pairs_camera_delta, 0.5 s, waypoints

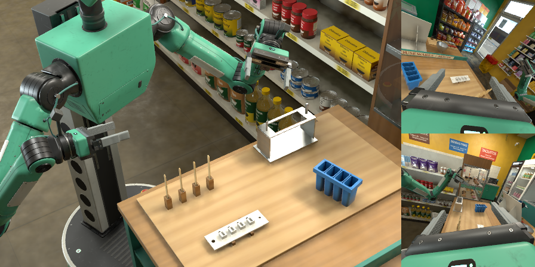R -218 -7 1485, 88 -29 37, 44 21 -88, 110. L 197 -158 1683, -14 80 -58, -96 -25 -12, 110. Base. Camera 1316, -5 -76 -64

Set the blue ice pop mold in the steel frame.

R: position x=+0 y=+0 z=+0 rotation rx=-0.1 ry=+0.0 rz=-0.1 | L: position x=-33 y=+150 z=-61 rotation rx=+23.1 ry=-4.6 rz=+6.4 | base forward=+0 left=+0 turn_left=+0.0
